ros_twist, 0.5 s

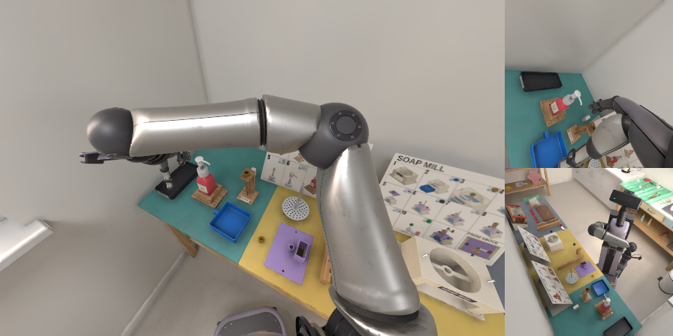R 458 111 370, 0 0 -100, 96 -27 -1, 81, tips 13 -11 103, 20 89 104, 5 90 105, -9 34 55. Base. Head -12 46. Camera 130 -17 684, 68 -14 -72, -20 -98 0

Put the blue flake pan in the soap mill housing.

twist: {linear: {x: 0.088, y: -0.099, z: -0.196}, angular: {x: 0.00, y: 0.00, z: -0.57}}
gripper: {position: 0.081}
thumb: {thumb_x: 0.000, thumb_y: 0.000, thumb_z: 0.000}
index: {index_x: 0.000, index_y: 0.000, index_z: 0.000}
middle: {middle_x: 0.000, middle_y: 0.000, middle_z: 0.000}
ring: {ring_x: 0.000, ring_y: 0.000, ring_z: 0.000}
cmd_vel: {linear: {x: 0.000, y: 0.000}, angular: {z: 0.000}}
head: {pan: 0.00, tilt: 0.00}
